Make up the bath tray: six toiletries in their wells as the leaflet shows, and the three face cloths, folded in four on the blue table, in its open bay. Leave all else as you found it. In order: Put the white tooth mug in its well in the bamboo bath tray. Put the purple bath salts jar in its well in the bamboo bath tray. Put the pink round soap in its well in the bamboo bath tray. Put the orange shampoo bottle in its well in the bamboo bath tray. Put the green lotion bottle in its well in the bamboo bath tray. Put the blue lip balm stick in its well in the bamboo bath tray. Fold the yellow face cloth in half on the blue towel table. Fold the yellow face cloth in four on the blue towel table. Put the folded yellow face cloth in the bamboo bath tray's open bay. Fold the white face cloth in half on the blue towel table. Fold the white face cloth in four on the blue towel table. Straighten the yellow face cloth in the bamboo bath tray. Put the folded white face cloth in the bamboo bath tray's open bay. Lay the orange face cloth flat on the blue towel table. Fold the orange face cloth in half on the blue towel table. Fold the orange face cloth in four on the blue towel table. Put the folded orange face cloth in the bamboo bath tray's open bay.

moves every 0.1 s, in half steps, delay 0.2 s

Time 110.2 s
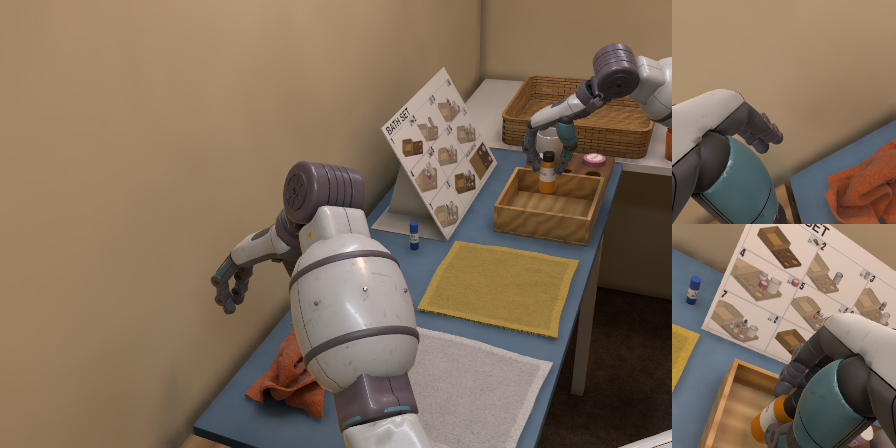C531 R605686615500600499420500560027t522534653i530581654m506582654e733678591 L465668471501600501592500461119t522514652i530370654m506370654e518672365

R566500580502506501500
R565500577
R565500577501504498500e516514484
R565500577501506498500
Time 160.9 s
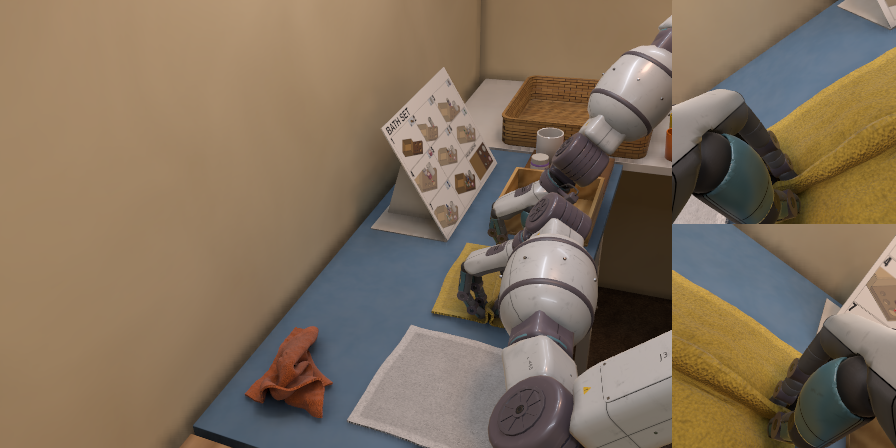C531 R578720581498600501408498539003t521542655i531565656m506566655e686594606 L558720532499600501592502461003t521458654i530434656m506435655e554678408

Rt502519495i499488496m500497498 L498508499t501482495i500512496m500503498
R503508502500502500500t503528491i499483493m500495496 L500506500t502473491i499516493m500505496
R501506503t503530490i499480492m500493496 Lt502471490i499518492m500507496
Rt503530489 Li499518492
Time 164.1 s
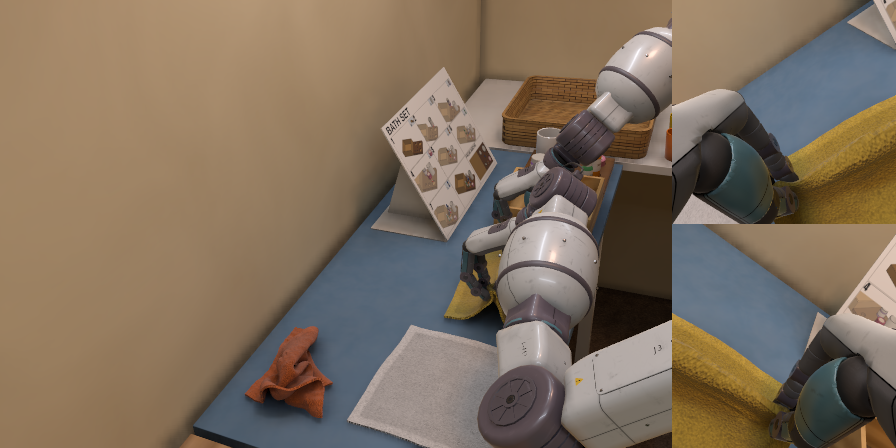C531 R579707578499600501408499539000t520543654i526564655m506563654e693590605 L558707530498600500592502462000t520455654i529435655m505438653e551674409

R504452484 L504454484e488486500
R505452487 L503452486e487484502
R502452488499500497500 L503452486498500499500e487482502
R504456489 L502456485
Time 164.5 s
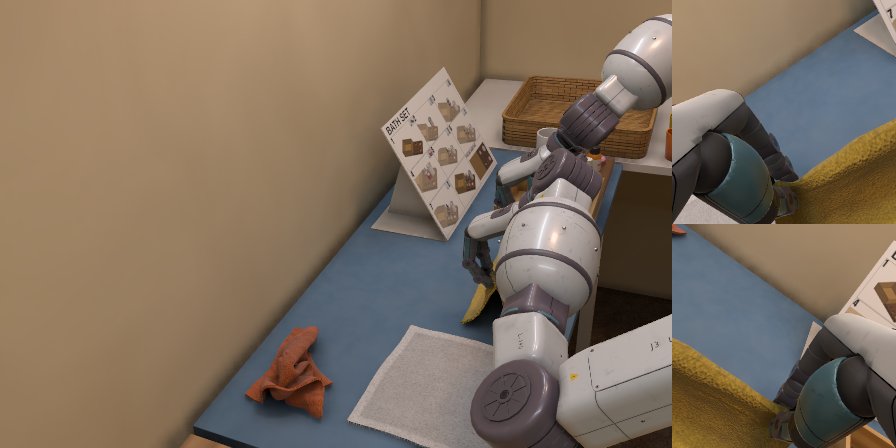C531 R579696574499600501408499539000t520543654i526564655m506563654e699587604 L559696527499600500592501461000t520455654i529435655m505438653e549670409

R501462489 L502462488
R503474490 L500472491
R502486497
L501496498
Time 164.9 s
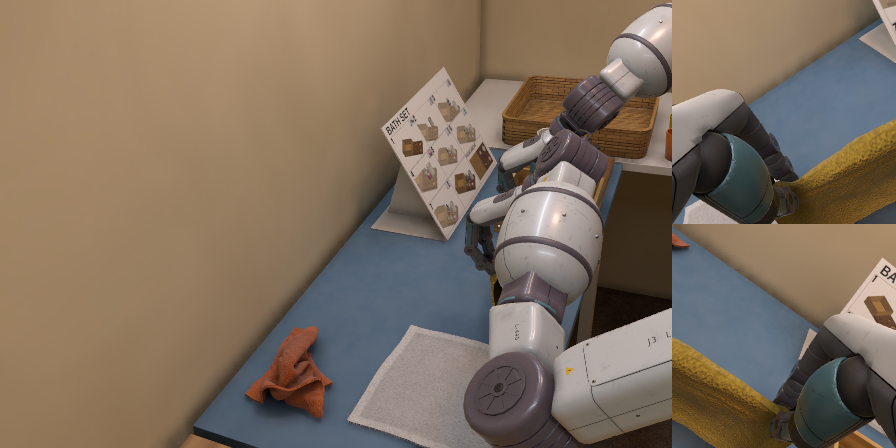C531 R580688572500600500408500539000t520543654i526564655m506563654e701586604 L559688524499600499592500462000t520455654i529435655m505438653e547668410

hold
hold
hold
hold
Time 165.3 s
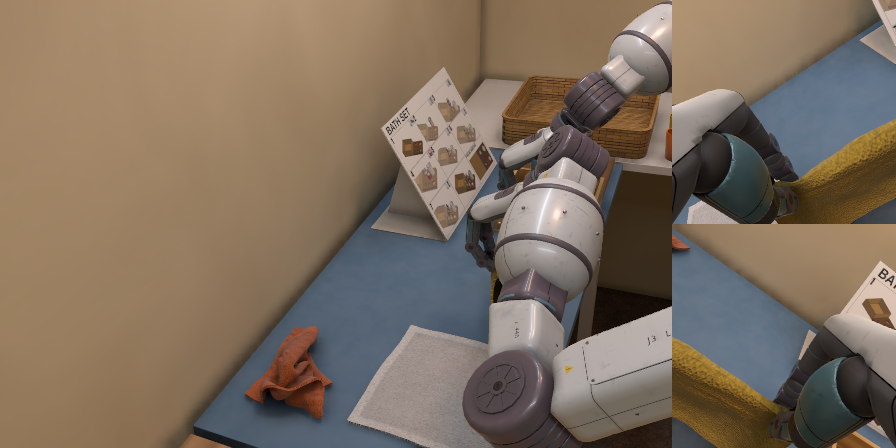C531 R580687572500600500408500539000t520543654i526564655m506563654e702586604 L559687524499600499592500462000t520455654i529435655m505438653e547668410

hold
hold
hold
hold
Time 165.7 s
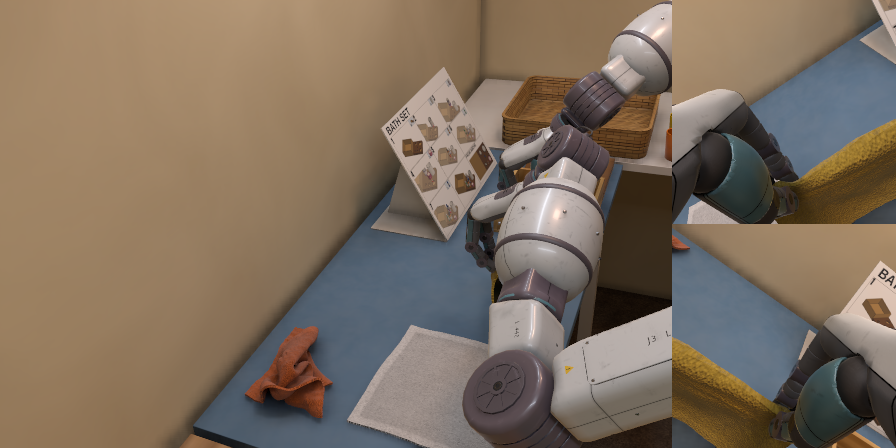C531 R580687572500600500408500539000t520543654i526564655m506563654e702586604 L559687524499600499592500462000t520455654i529435655m505438653e547668410

hold
hold
hold
hold
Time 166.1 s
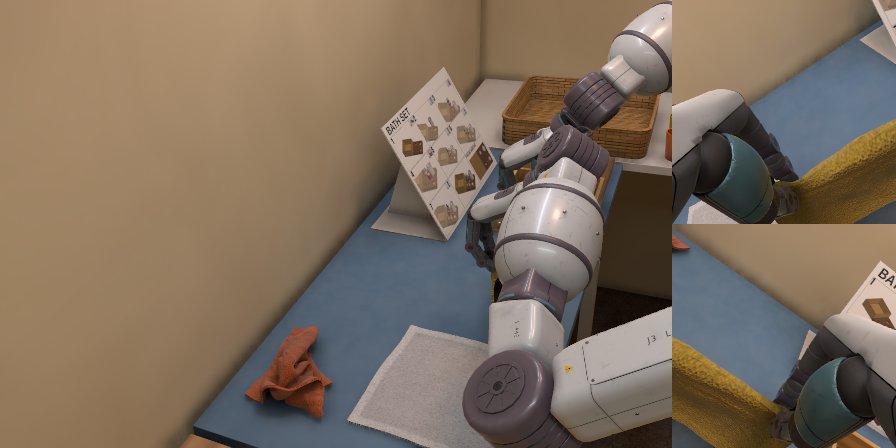C531 R580687572500600500408500539000t520543654i526564655m506563654e702586604 L559687524499600499592500462000t520455654i529435655m505438653e547668410

hold
hold
hold
hold
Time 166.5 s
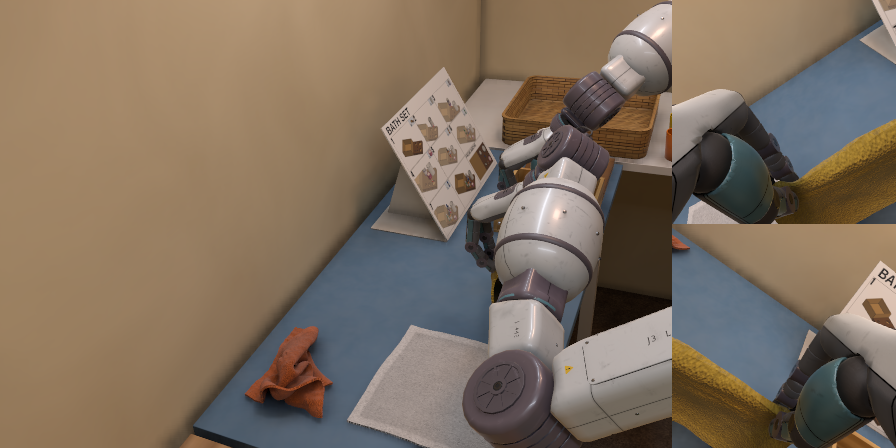C531 R580687572500600500408500539000t520543654i526564655m506563654e702586604 L559687524499600499592500462000t520455654i529435655m505438653e547668410

hold
hold
hold
hold
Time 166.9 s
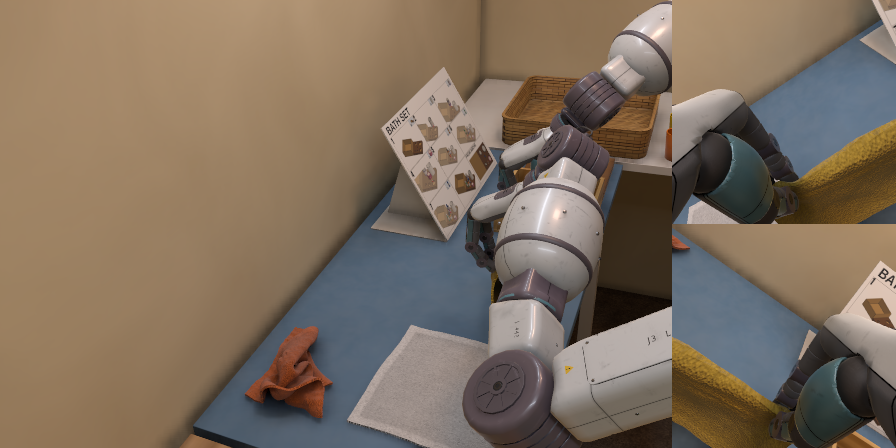C531 R580687572500600500408500539000t520543654i526564655m506563654e702586604 L559687524499600499592500462000t520455654i529435655m505438653e547668410

hold
hold
hold
hold
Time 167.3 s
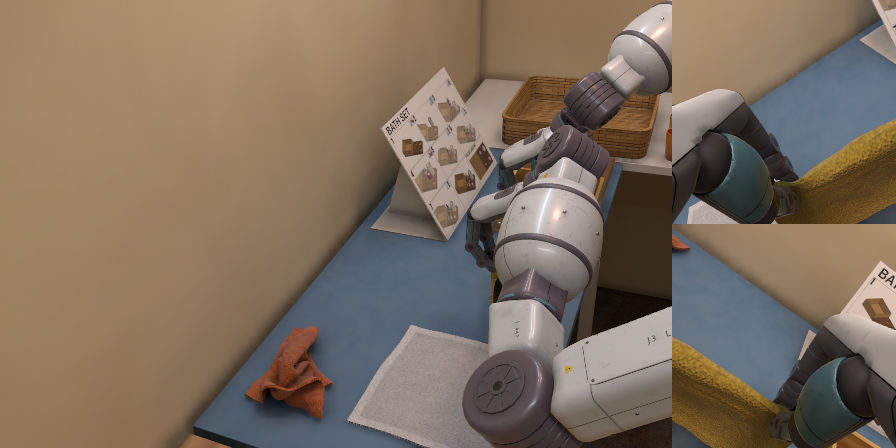C531 R580687572500600500408500539000t520543654i526564655m506563654e702586604 L559687524499600499592500462000t520455654i529435655m505438653e547668410

R494506503 L494508503499500497500
R485512506499500497500 L487514507
R476520510 L478522511500500496500
R471526511497500496500 L472528514500502496500
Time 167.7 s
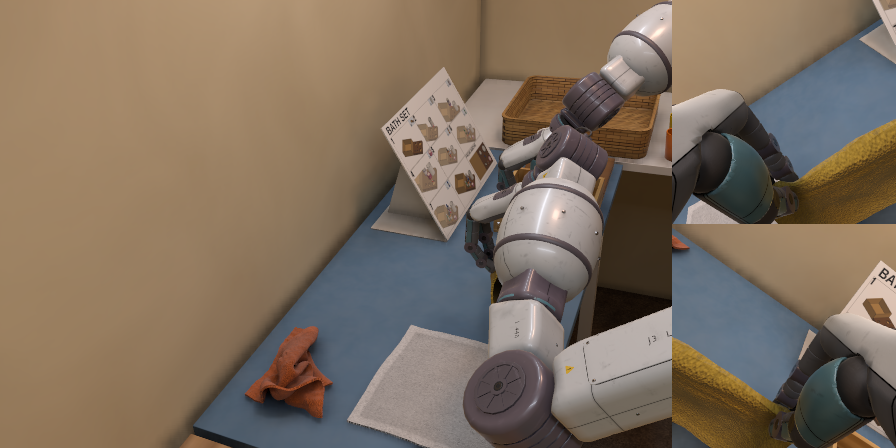C531 R579688572501600500408501539000t520543654i526564655m506563654e699585604 L558688524500600499592499462000t520455654i529435655m505438653e547668410

R468530512497498496500 L467532514498500495500
R465528513498498495500 L467530514498500495500e497498496
R467528514498500495500 L466528516499500493500
R465528513498500492500 L466526516498500492500
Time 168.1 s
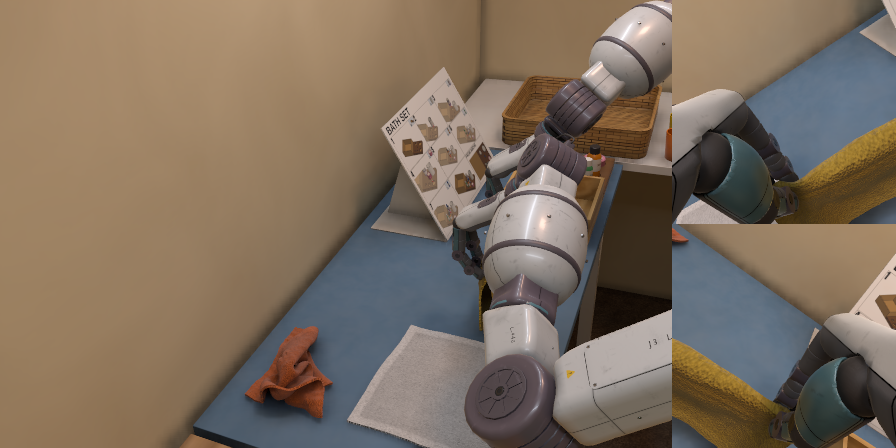C531 R573694575504600498408504538000t520543654i526564655m506563654e688581604 L553694527504600498592495462000t520455654i529435655m505438653e547669409

R465526513497500494500 L466528516498500492500
R464524515497500494500 L466526516498500492500
R466526516497500494500 L464526515499500493500
R466526516498500492500 L466524516498500495500
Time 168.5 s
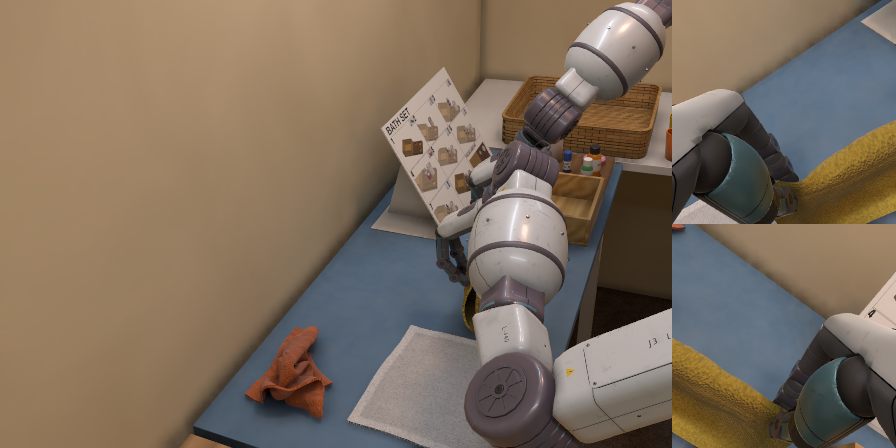C531 R566699577509600496408509538000t520543654i526564655m506563654e675578603 L546700530510599496592489462000t520455654i529435655m505438653e547669410

R465526513498500492500 L465526513497500494500
R465526513497500494500 L465526513497500494500e498494508
R467528514497500494500 L465528513498500492500e498494508
R467528514498500492500 L467528514498500492500
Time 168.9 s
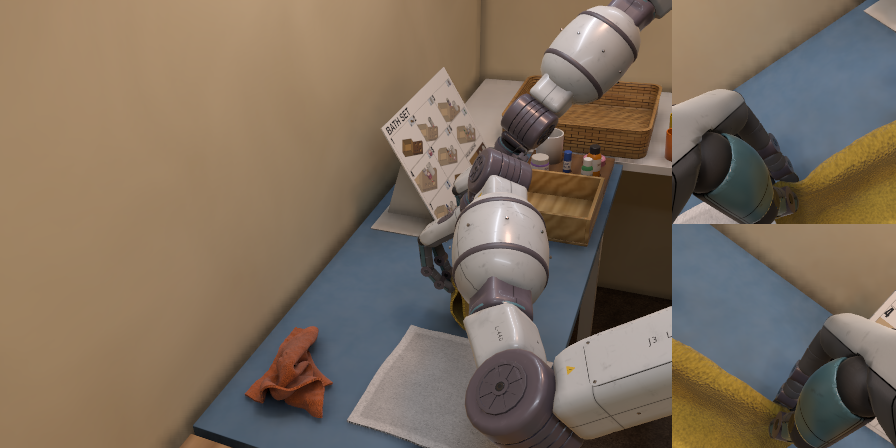C531 R559704580514599494409515538000t520543654i526564655m506563654e662575601 L539705533515599493591484462000t520456654i529435655m505438653e548668412

R467530514496500491500 L467528514498500492500
R467528514496500491500 L467528514498500492500
R469530515496500491500 L467530514498500492500
R468528512498500492500 L468530512498500492500
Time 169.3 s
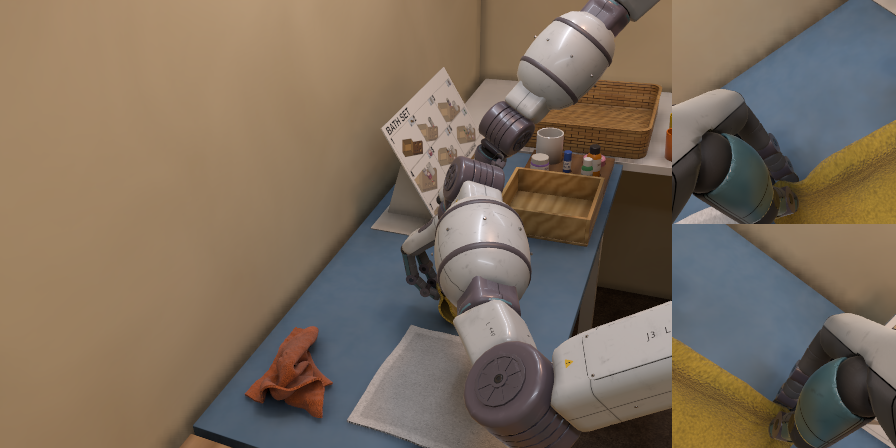C531 R554710582519598492410521537000t520542654i526564655m506563654e652575599 L534709535520598491590478462000t520456654i529435655m505438653e548667414

R468530512498500492500 L468528512498500492500
R470528513498500492500 L470528513498500492500
R474524511497500494500 L475522511497500494500
R480518507497500496500 L480518507498500495500
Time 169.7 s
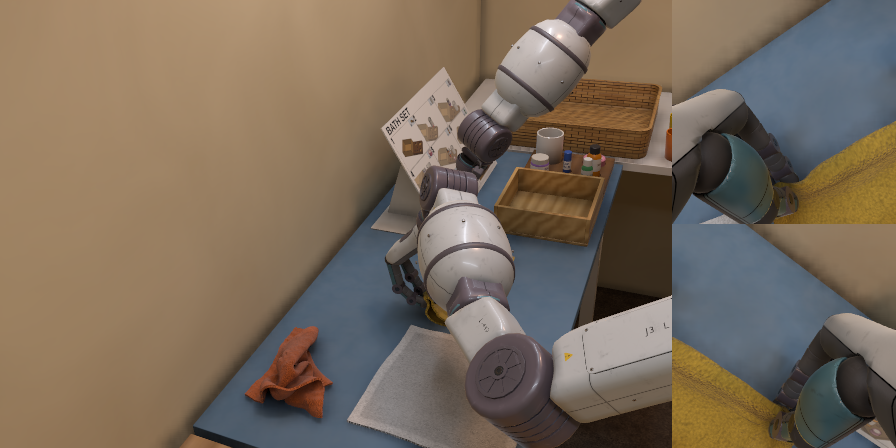C531 R547716585526596489412529537000t520542654i526563655m506563654e638577594 L527716538527596489588471463000t520456654i529435655m505438653e549667419

R491510504 L491508504
hold
R500498500500500500500
hold
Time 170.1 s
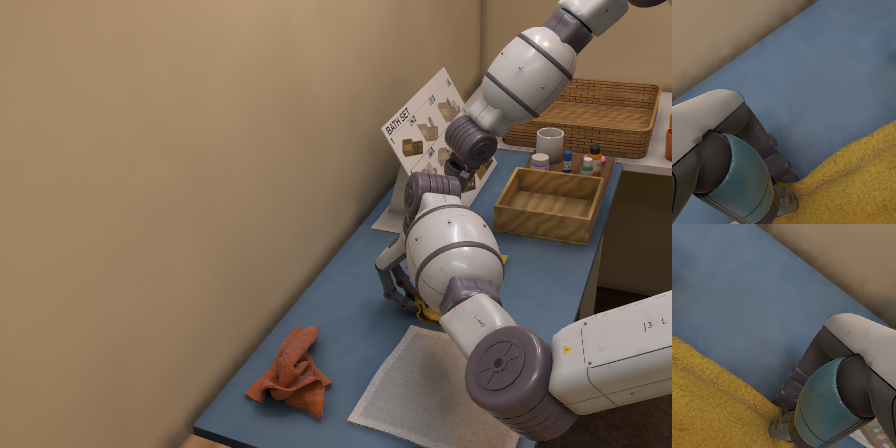C531 R544719586528595488412531536000t520542654i526563655m506563654e635580593 L524719539529595488587468463000t520456654i529435655m505438653e549667421

R500500500
hold
Rt504526491i502484494m500497498 L499500502t504477492i500515494m501503498
R499498502t503509496i503501499m500510500 L497498501t502494497i501496500m501490501
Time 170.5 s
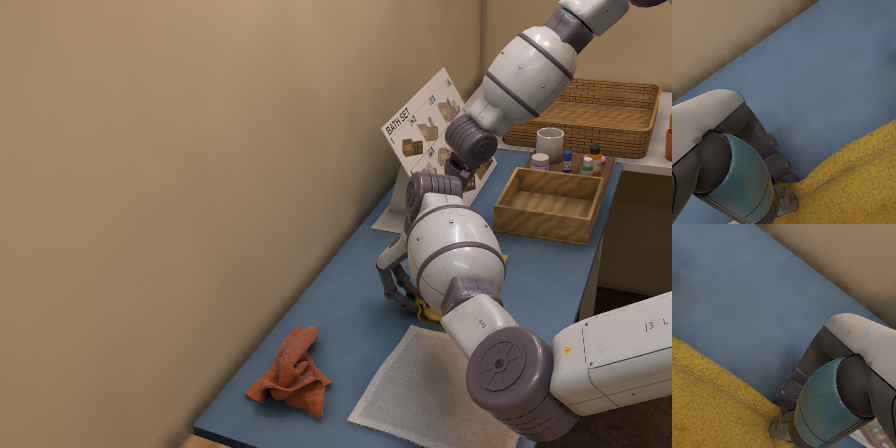C531 R544718586528595488412531536000t520542654i526563655m506563654e635580593 L525718539529595488587469463000t520456654i529435655m505438653e549667420

R499496502t502489499i502520501m500524502 L497496501t501513500i500482500m500476502
R499496502t501482499i502525500m500521501 L497496501t501520500i499477500m500481501
R497496501t501480499i502525498m500514500 L497496501t501522500i499480499m500484500
R497496501t500490500m500509500 L497496501t500511500i500488499m500490500
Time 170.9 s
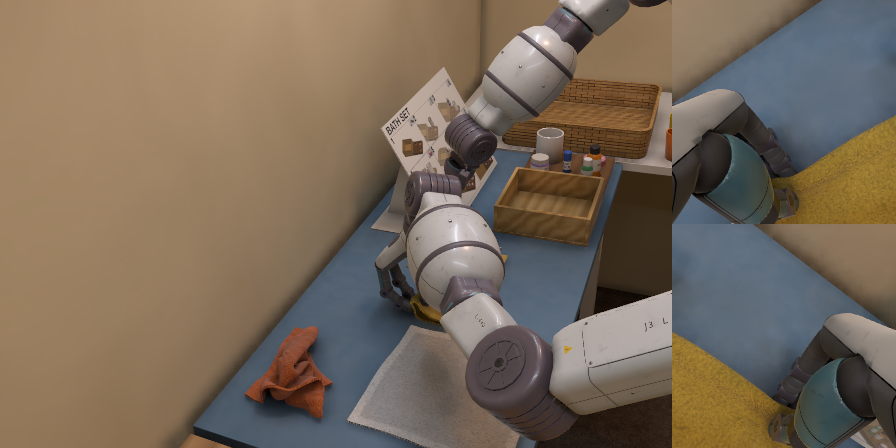C531 R544718587528595488412531536025t521534653i529578656m506582655e635579593 L524718539529595488587469463025t521465653i530420655m506419655e549666421

R497496501t500498500i501505499m500506500 L497496501t500503500
R497496501 L497496501i501498500m500497500
R497496501 L499496502t500499500
R497496501 L497496501
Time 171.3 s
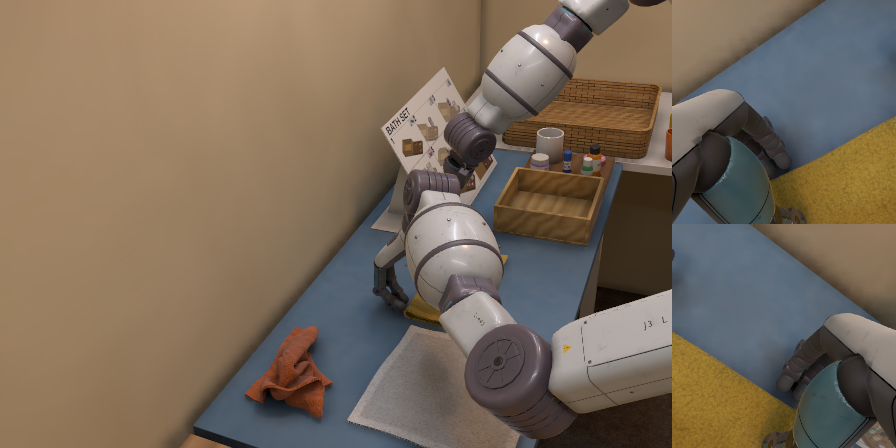C531 R544717587528595488412531537046t521525653i530591654m506591654e635579593 L524717539529595488587469463047t521476653i530409655m506409654e549666421

L497496501
R499498502
hold
hold
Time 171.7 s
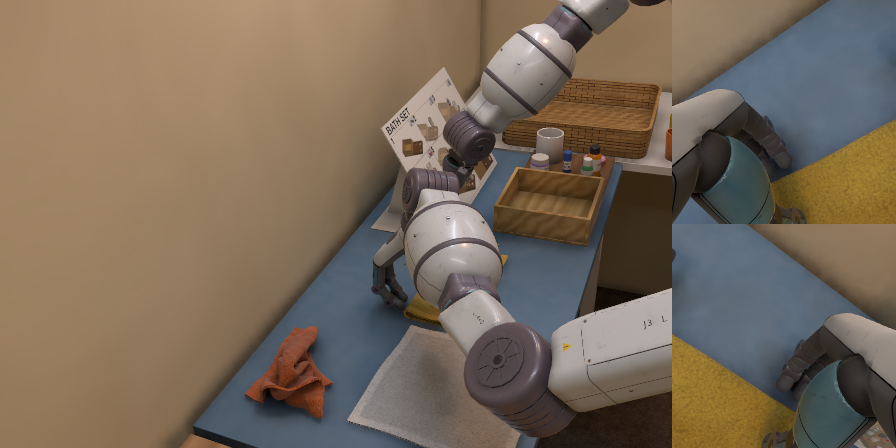C531 R543717587528595488412531537046t521525653i530591654m505591654e635579593 L523717540529595488587469463046t521475653i530409655m506409654e549666421

hold
R502484497503496504500t500497500i500503501m500503500 L501486498501500503500t500503500i500497500m500497500e491490495
R502464492504492509500t500493500i500507501m500507500 L502472497502500508500
R504440484506486515500 L501450494505500512500m500497500
R508434477506480517500 L504442489504500514500
R507444474505474516500 L500440475506500515500
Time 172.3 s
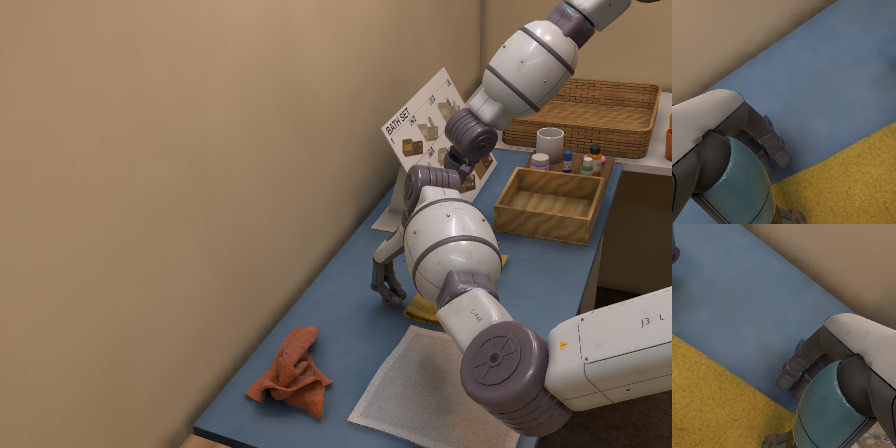C531 R543712586525596491410526534055t521521653i530596655m505596654e639575594 L523713539526596489589472463051t521477653i530406655m506406654e547664419

R506466473500470512500 L499450461505500512500
R501488478499468506500 L496468445504502509500
R498494483497468505500 L494480437504502509500e484498429
R500494484497468505500 L497488432502502508500
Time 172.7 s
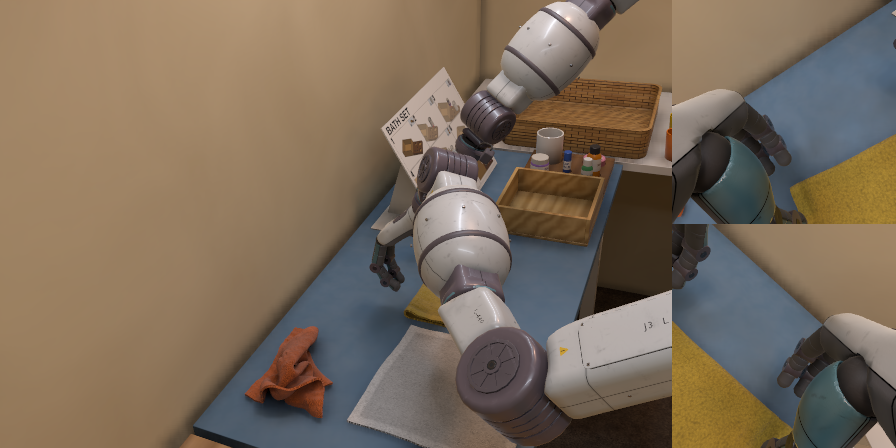C531 R545702581516599497403516517060t521518653i530598655m505598654e647571596 L523702534517598493591482462052t521478653i530406655m506406654e544663411

R504494484497468505500 L497490432502502505500
R505496482497468505500 L498490433501504503500
R504498484498466503500 L497492432501502503500
R501498482498466503500 L496492434501502503500
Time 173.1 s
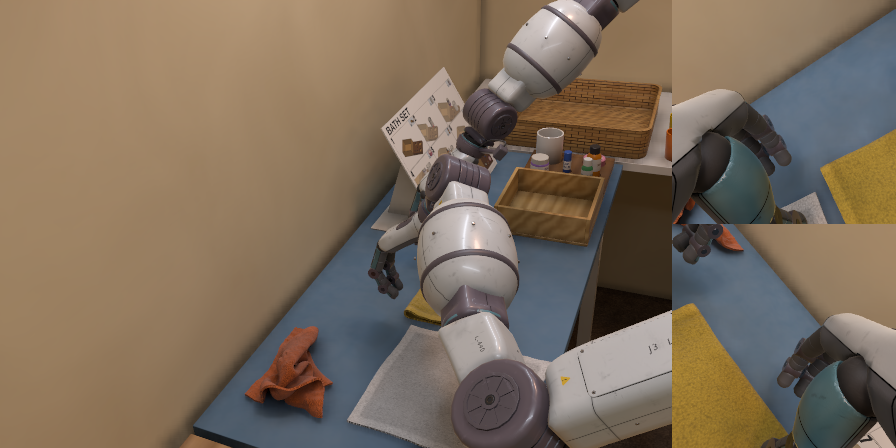C531 R544701578513599499401513497060t521518653i530598655m505598654e648571597 L522699522511599495591488460052t521478653i530406655m506406654e542663399

R502498480497466505500 L496494434501502503500e496494429
R503498479497468505500 L496492434501502503500
R504498480497468505500 L497490432503502504500
R503498479497466505500 L497490432503502504500
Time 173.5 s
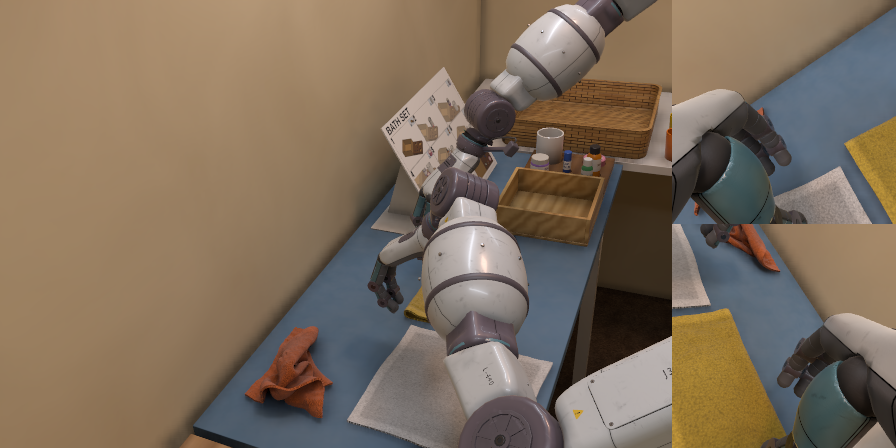C531 R545701575511599501404511474060t521518653i530598655m505598654e654578600 L521698508509600496590491458052t521478653i530406655m506405654e542663385

R504500480497466505500 L497492432500502504500
R502500480497466505500e506530506 L496492434500502504500e505486429
R503500483498468503500e496516500 L496492434503502504500e507484426
R503500483498468503500e489510499 L496492434503502504500
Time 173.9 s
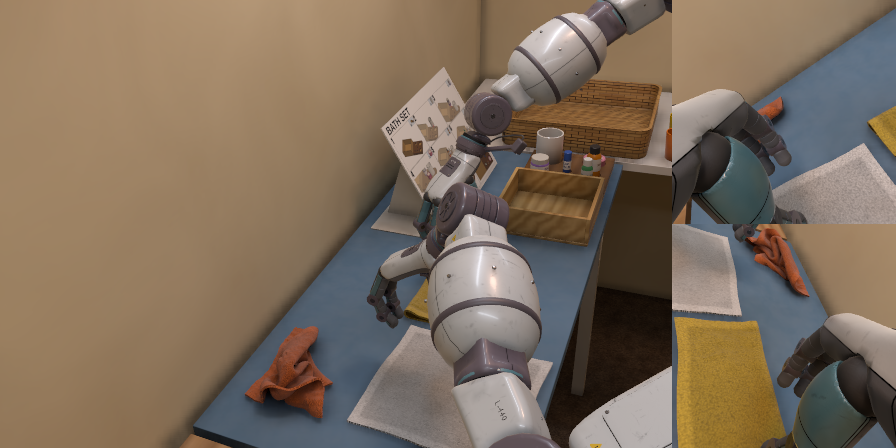C531 R545701570507600502412507452060t521518653i530598655m505598654e658587602 L520696495505600498590494457052t521478653i530406655m506405654e543662370

R503500481498466503500e488508498 L497494432503502504500
R501500482497466505500e486504497 L498494433502502505500
R501502487497466505500e480506496 L499498431
R503506486498466503500 L503508433501502503500
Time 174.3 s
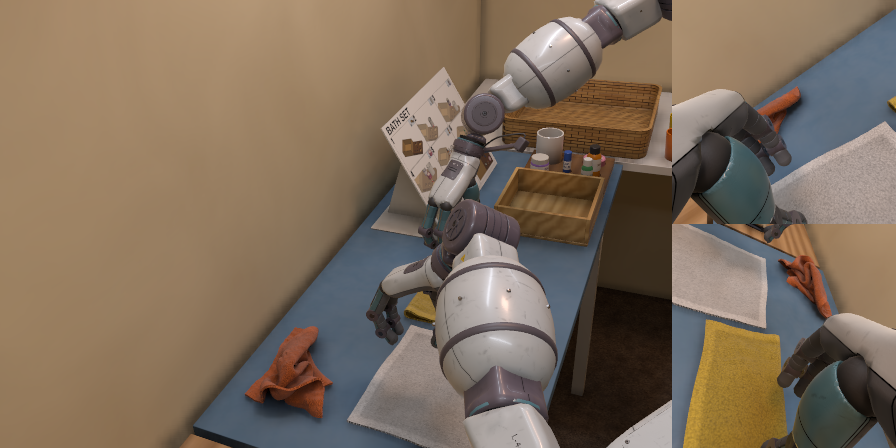C531 R546701566503600502428503431060t521518653i530598655m505598654e656590602 L519694480501600500590499456052t521478653i530406655m506405654e546658351

R503506483498466503500 L505514434
R500516475496468503500e472518493 L510522437
R501530466496470503500e460514489 L512526441
R499534470497474501500e458514488 L510526453500500500500
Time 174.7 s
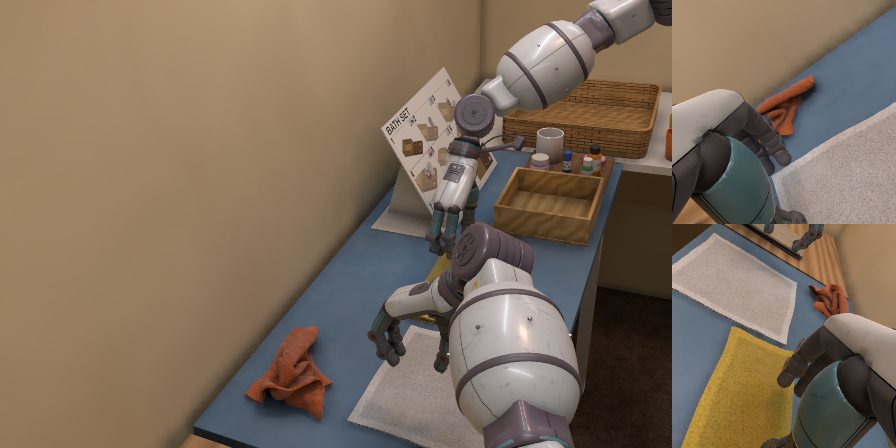C531 R546702563500600501446500416060t521518653i530598655m505598654e652593601 L520696466499600500589501455052t521478653i530406655m506405654e551656337

R497528480497480501500 L506520464
R499516493 L505510482502500501500
R500506500
hold
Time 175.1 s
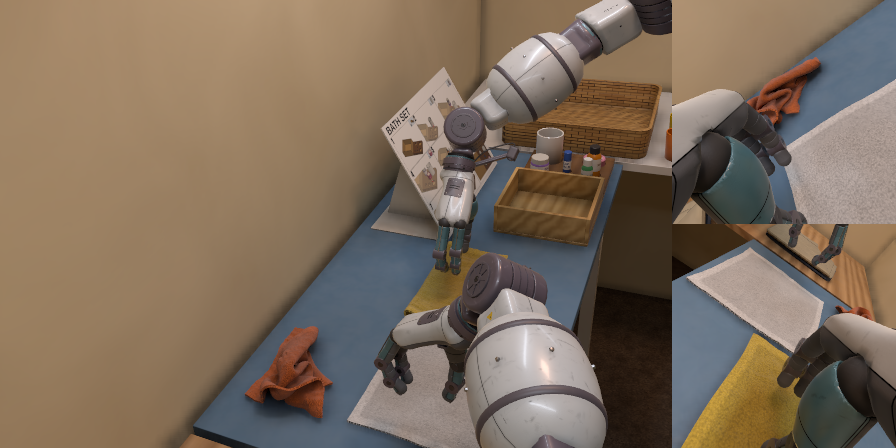C531 R545707558499600498461498408060t521518653i530598655m505598654e647596600 L521700457499600500589501455052t521478653i530406655m506405654e555655328

hold
hold
R501506498t500498500i499502500m500502500
R501512498t500497500i499503500m500503500
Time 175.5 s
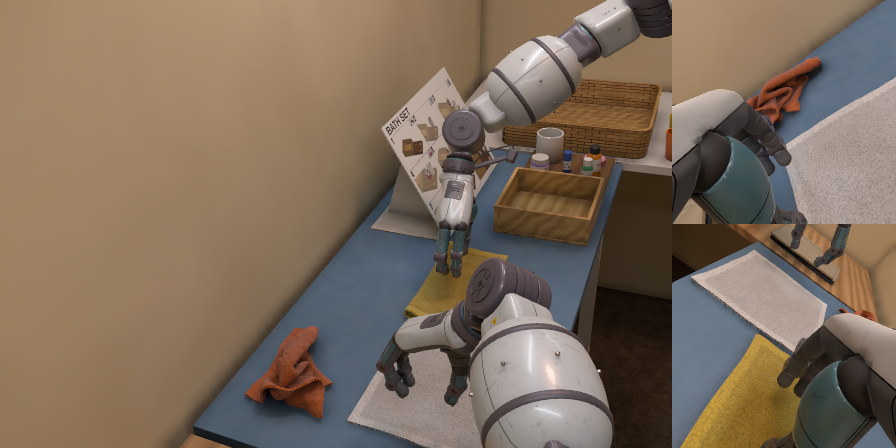C531 R546708558499600498461498408060t521518653i530598655m505598654e647596600 L522700457498600501589502455052t521478653i530406655m506405654e555655328

R503520495501500498500t500497500
R503524495
R504528493501502498500
R504528493
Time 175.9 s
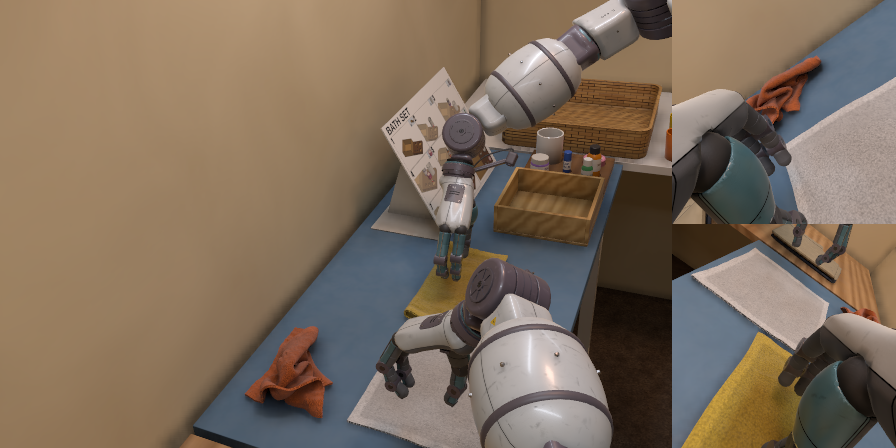C531 R546710557499600498461498408064t521516653i529601655m505601654e646597599 L522700457498600501589502455052t521478653i530406655m506405654e555655328

R504524493500502500500
R502516497
R501508498
hold
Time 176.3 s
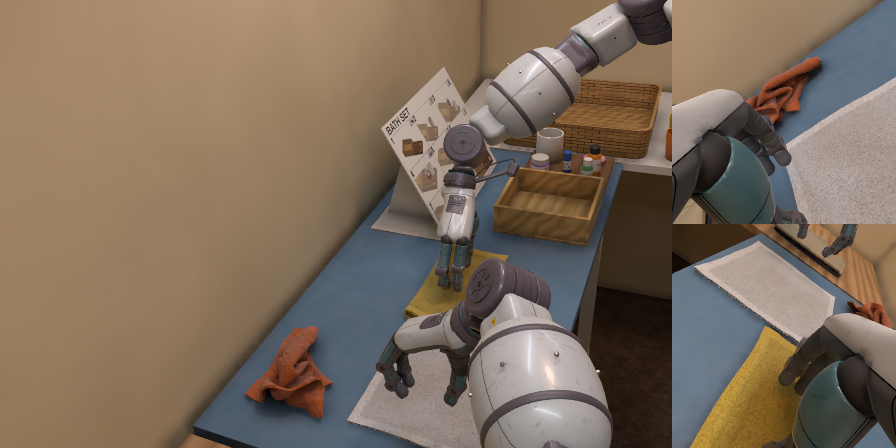C531 R547715556500600499460499409065t521515653i529601655m505601654e645600599 L522700457498600501589502455052t521478653i530406655m506405654e555655328

hold
hold
R500502500
R500506500
R500508500
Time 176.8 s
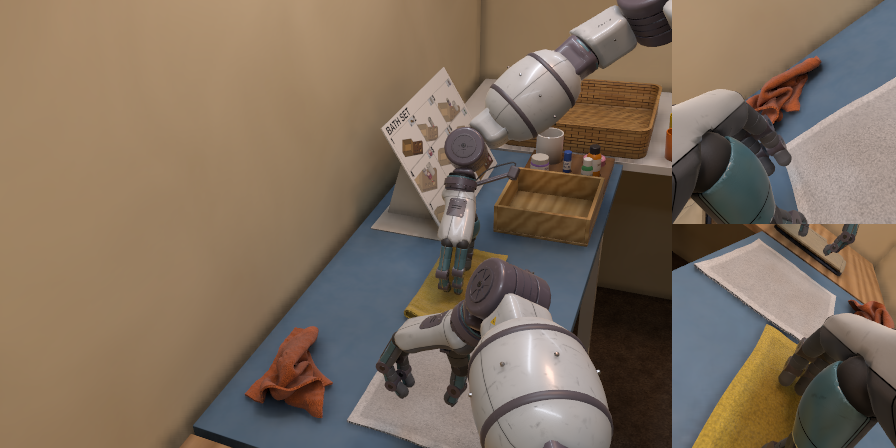C531 R547716556500600499459499409065t521515653i529601655m505601654e645600599 L522700457498600501589502455052t521478653i530406655m506405654e555655328

R500508500
R500506500
R500506500
R500508500
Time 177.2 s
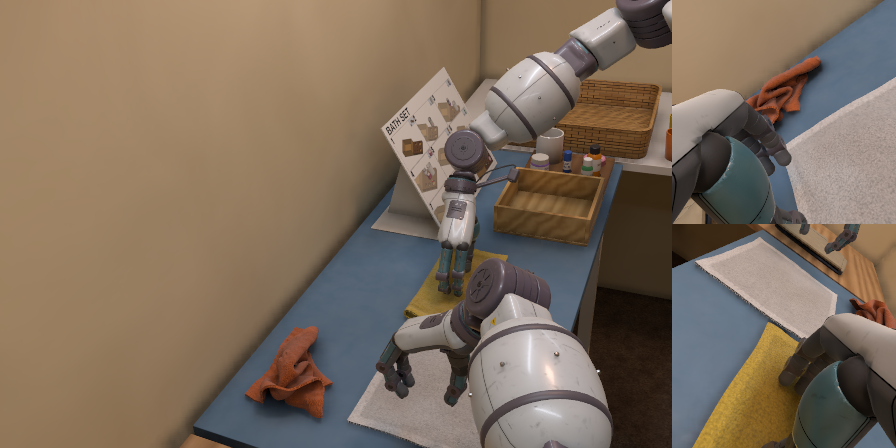C531 R547718556500600499459499409065t521515653i529601655m505601654e644601599 L522700457498600501589502455052t521478653i530406655m506405654e555655328

R500508500
R500506500
hold
hold
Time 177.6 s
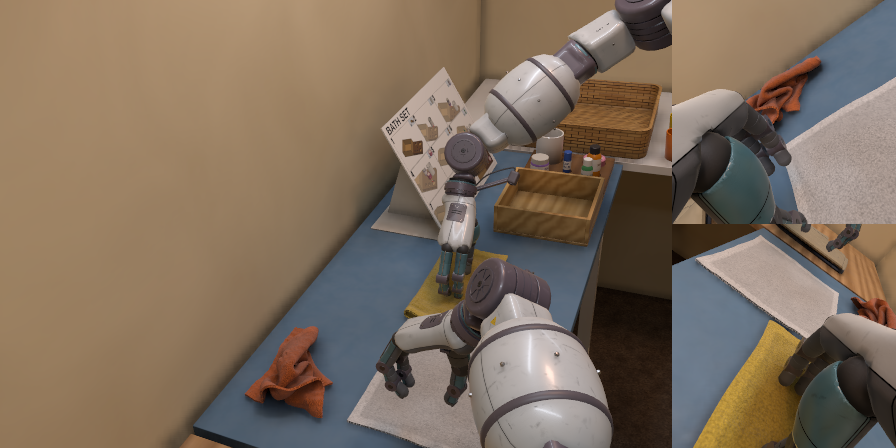C531 R547719556500600499459499409065t521515653i529601655m505601654e644602599 L522700457498600501589502455052t521478653i530406655m506405654e555655328

hold
R500502500t500504500i500497500m500496500
R500504500t500506500i500495500m500495500
R500506500m500495500
R500506500t500505500i500495500m500495500
R500506500i500494500m500495500
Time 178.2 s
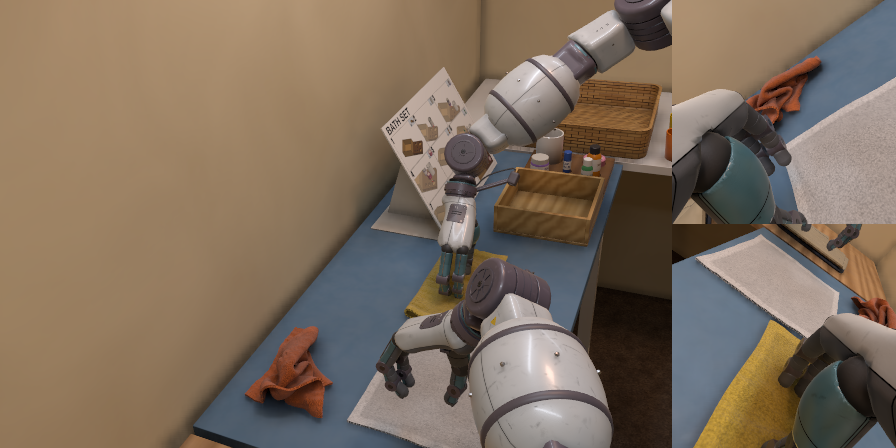C531 R547720556500600499459499409058t521519653i529597655m505597654e643602598 L522700457498600501589502455052t521478653i530406655m506405654e555655328

Rt500504500i501494500m500495500
R499506502t500504500i501493499m500495500
Rt500505500i500493499m500495500
Ri500494500m500495500
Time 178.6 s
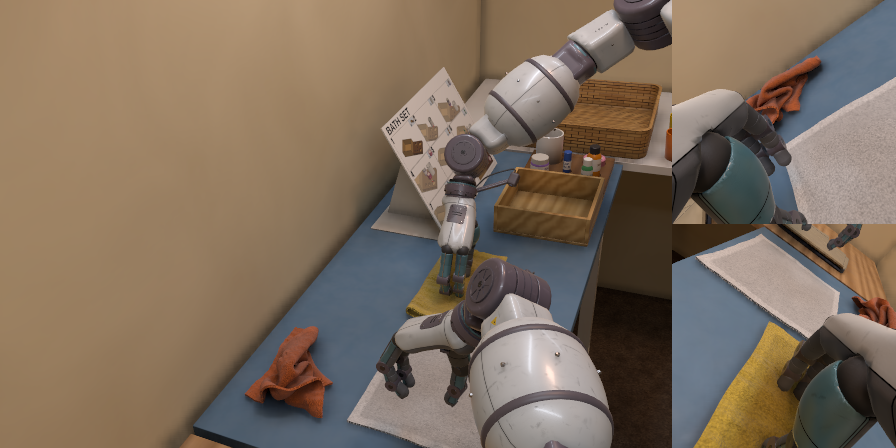C531 R547720556500600499459499409049t521521653i530591655m506591654e643602598 L522700457498600501589502455052t521478653i530406655m506405654e555655328

Rt500505500i500496500m500495500
R500508500t500505500i500495500m500495500
Rt500506500i500495500m500495500
R502506501t501506500i500495500m500495500
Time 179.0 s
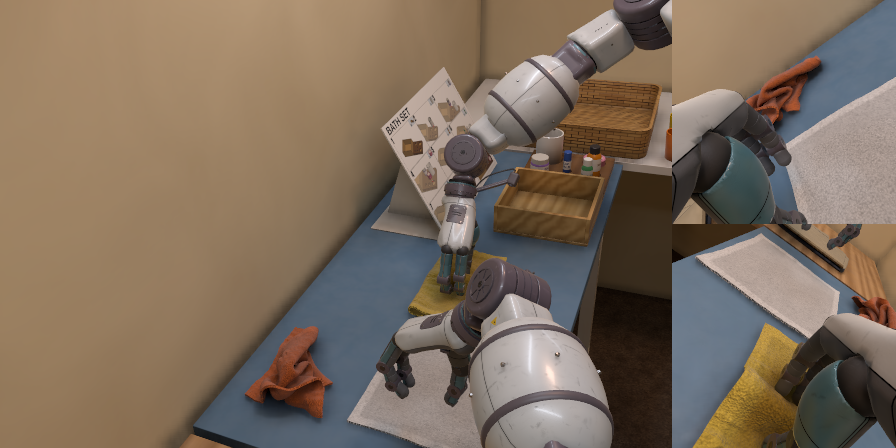C531 R547720556500600499459499409040t521524653i530585655m506585654e643601598 L522700457498600501589502455052t521478653i530406655m506405654e555655328

Rt501506500i500495500m500495500
Rt501507500i500494500m500495500
Rt500506500i500495500m500495500
Rt500507500i500494500m500496501
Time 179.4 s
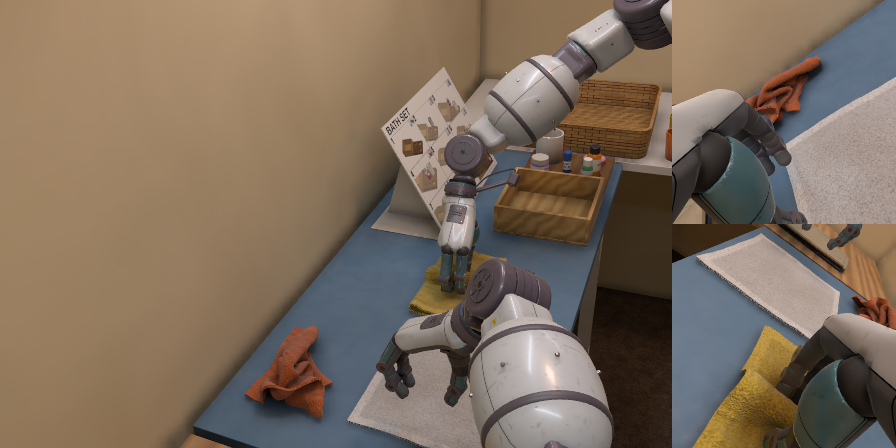C531 R547720556500600499459499409031t521529654i530579655m506579654e643601598 L522700457498600501589502455052t521478653i530406655m506405654e555655328

Rt500507500i500494500m500496501
Rt500507500i500494500m500495500
Rt500507499i500493499m500494499
Rt501508499i500493499m500494499
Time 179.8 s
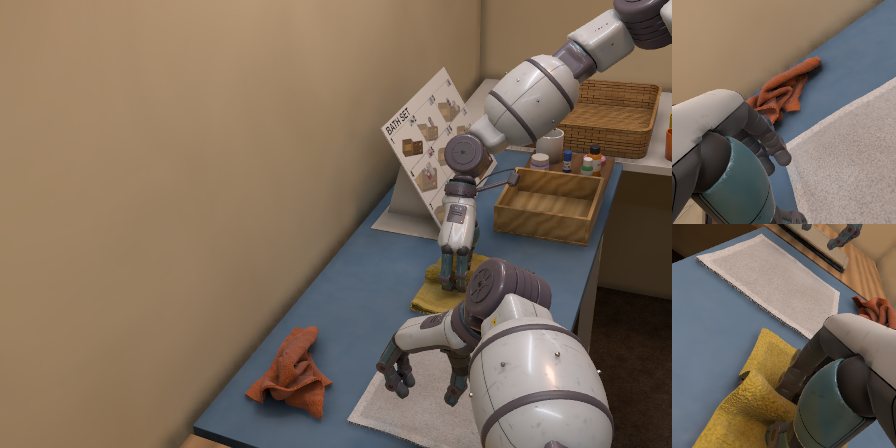C531 R547720556500600499459499409016t521536654i530572655m506573655e643601598 L522700457498600501589502455052t521478653i530406655m506405654e555655328

Rt501508499i500493499m500495500
Rt501502499m500495500
Ri500499499m500494499
Rt500505499i500497499m500499499
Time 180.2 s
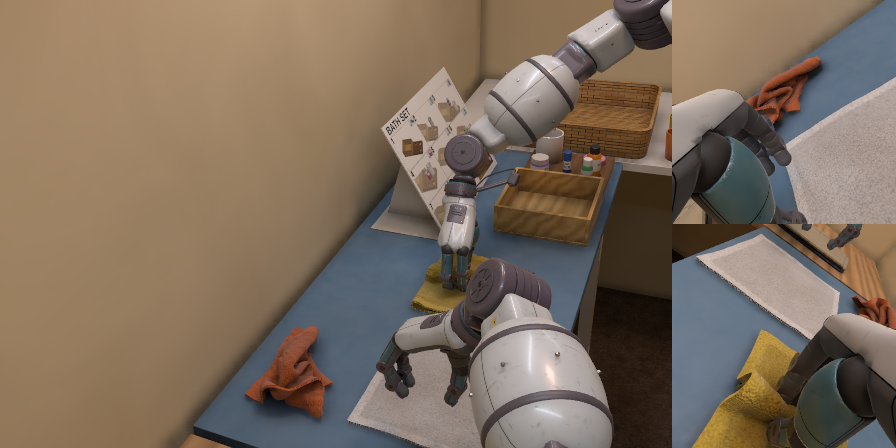C531 R547720556500600499459499409010t521538654i530568655m506569655e643601598 L522700457498600501589502455052t521478653i530406655m506405654e555655328

Rt501515497i500492497m500497498
Rt502523494i499486495m501495497
Rt503528491i499483493m501492496
hold
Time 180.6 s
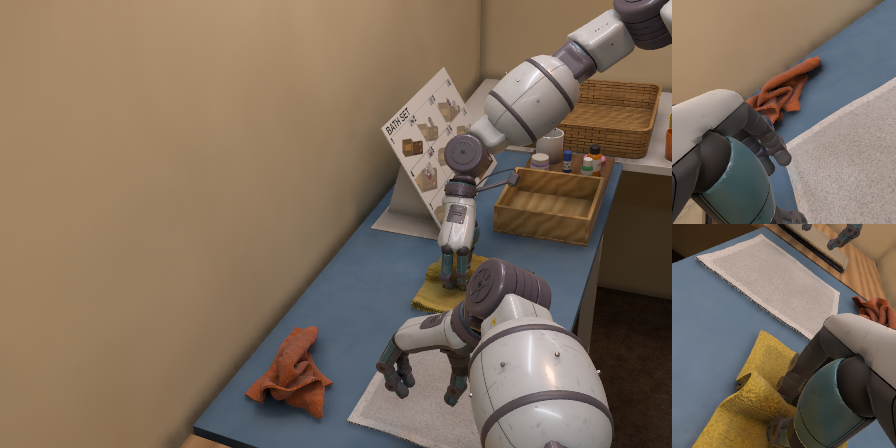C531 R547720556500600499460499409007t521540654i530567655m506568654e643601598 L522700457498600501589502455052t521478653i530406655m506405654e555655328

hold
R500508500
hold
hold
hold
R500506500
hold
hold
R500508500
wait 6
R500506500
hold
hold
hold
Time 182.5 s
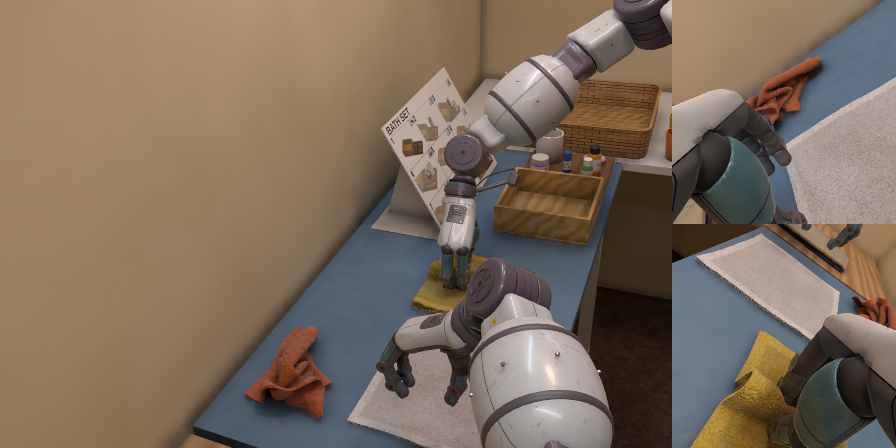C531 R547720556500600499459499409005t522541653i530566655m506567654e643601598 L522700457498600501589502455052t521478653i530406655m506405654e555655328

R500492500
R500482500500502500500
R499466502
R502452501500502500500
R502442501502502501500
R503442499
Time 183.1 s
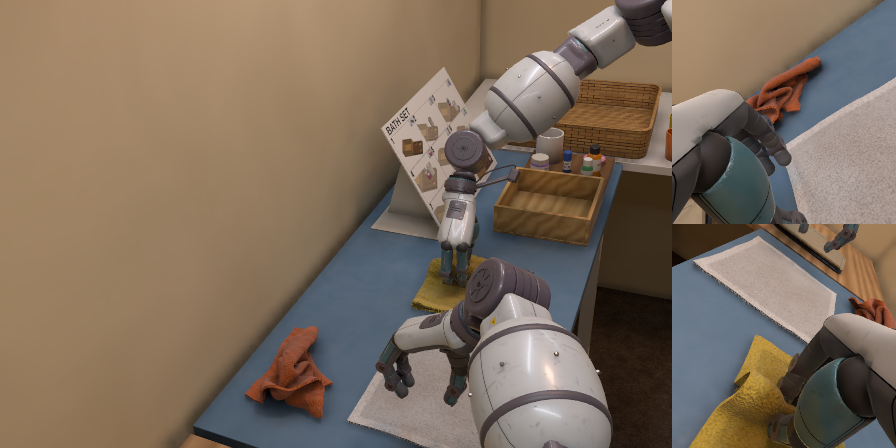C531 R547715556500600499458499409005t522541653i530566655m506567654e645598599 L522700457498600501589502455052t521478653i530406655m506405654e555655328

R501442498500502500500 L500502500
R499442502
R500442500501502498500
R500444500501504498500e512460500
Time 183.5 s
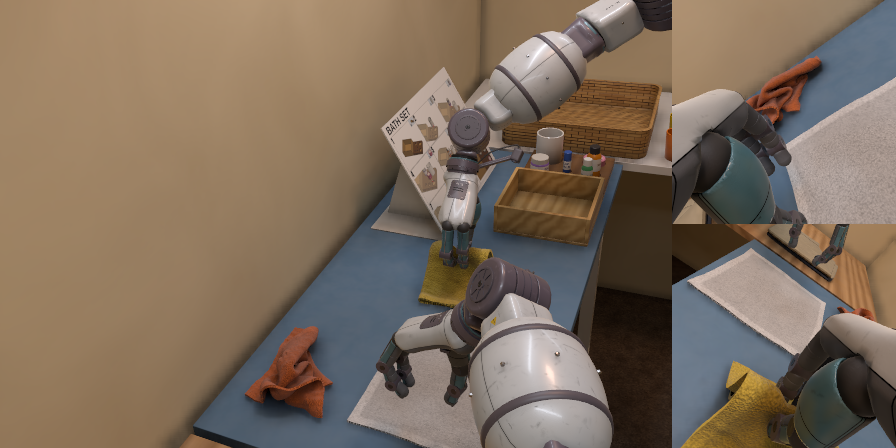C531 R547703556499600500457499410005t522541653i530566655m506567654e649591600 L522700457498600501589502455052t521478653i530406655m506405654e555655328

R503444499
R509450500500506500500
R512464500500518500500
R513480501498528499500
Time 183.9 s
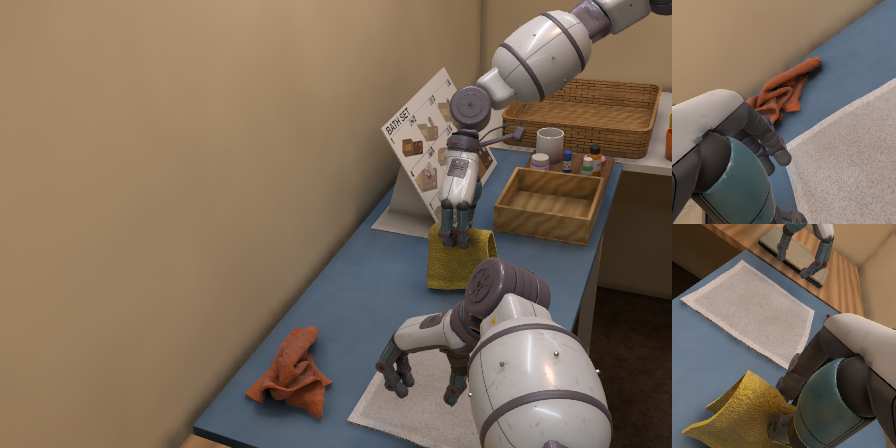C531 R547692556500600500455500411005t521541653i530566655m506567654e653584600 L522700457498600501589502455052t521478653i530406655m506405654e555655328

R513488501498534499500
R513490501500534500500
R515492497500534500500
R518496496500534500500
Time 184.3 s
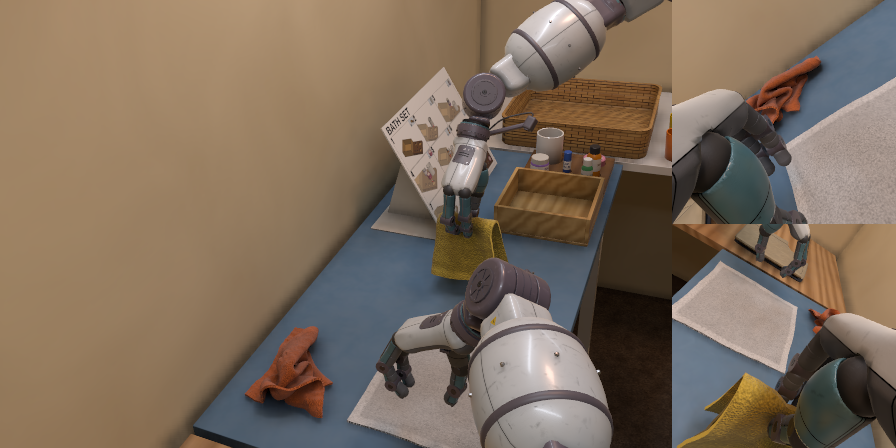C531 R550688556500600499439499421005t521541653i530566655m506567654e659578601 L522700457498600501589502455052t521478653i530406655m506405654e555655328

R520498497501534498500
R519498499501532498500
R517498498501532498500e487418474
R518500496500534500500
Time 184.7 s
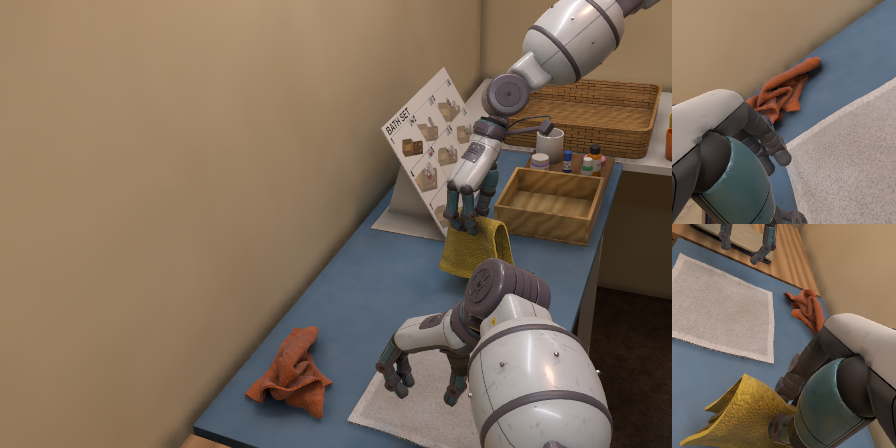C531 R553687556500600500423500436005t520541653i530566655m506567654e662572600 L522700457498600501589502455052t521478653i530406655m506405654e555655328

R518498496502534501500
R517498498501534498500
R519498499501534498500
R519500499501534498500
